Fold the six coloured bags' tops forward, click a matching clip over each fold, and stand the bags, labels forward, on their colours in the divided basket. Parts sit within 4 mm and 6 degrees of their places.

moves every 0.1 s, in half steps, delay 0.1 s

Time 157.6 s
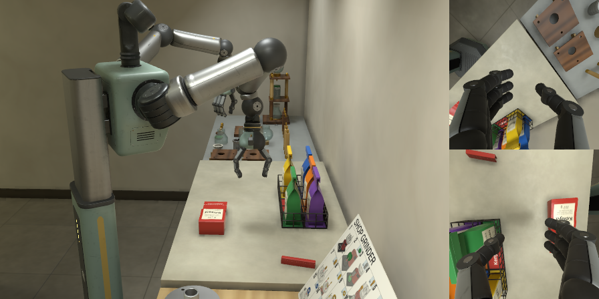C519 R519660634499596471400501505074t500454645i523545646m500545647r477545647e530550594 L499641787499600500575500566038t500529645i523473646m500473647r477473647e429550765

R402568512471500501500t500487500i500512500m500511500r500511500e481564636
R408564511475500502500t500487500i500511500m500512500r500511500e475574620
R413562510479500503500t500487500i500511500m500512500r500511500e466572609
R426554508483500502500t500490500i500508500m500509500r500509500e460550591
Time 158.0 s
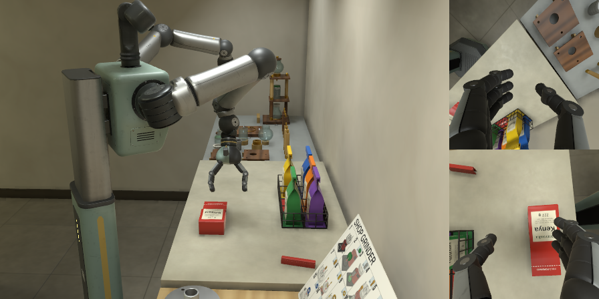C519 R499674637498587451400501505102t500440645i523560647m500559647r477559647e525562624 L499642787500600500575500566038t500529645i523473646m500473647r477473647e429550765

R445544504489500501500e462534569
R471524501494500500500t500498500i500502500
R490508497
hold
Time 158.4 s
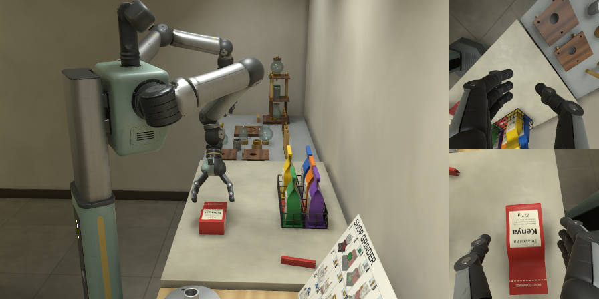C519 R487684638498581442400501505120t500431645i523568647m500568647r477568647e518570639 L499641787500600500575500566038t500529645i523473646m500473647r477473647e429550765

hold
R500520492t500503500i500498500m500499500
R500544485502500501500t500506500i500495500m500495500r500496500
R499558481t500509500i500492500m500492500r500493500
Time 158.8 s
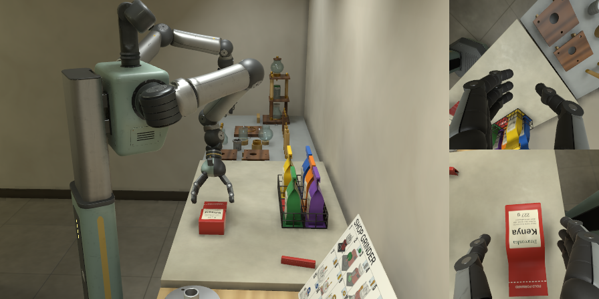C519 R487686638498582442400501505119t500431645i523568647m500568647r477568647e518572639 L499641787500600500575500566038t500529645i523473646m500473647r477473647e430550765

R501558480t500510500i500490500m500490500r500490500
R501550482t500508500i500489500m500490500r500490500
R498538485t500506500i500489500m500489500r500490500e506536493
R498522491t500505500i500489500m500489500r500490500e509532488 Le507502498
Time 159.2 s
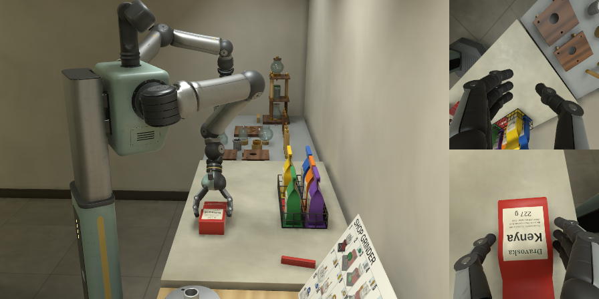C519 R487698634497582442400500505098t500442645i523557647m500557647r477558647e519581640 L499641787500600500575500566038t500529645i523473646m500473647r477473647e429550765

R500510494t500505500i500489500m500489500r500490500e509524490
Rt500506500i500501500m500489500r500490500
Rt500497500i500501500m500501500r500501500
Rt500501500i500499500m500501500
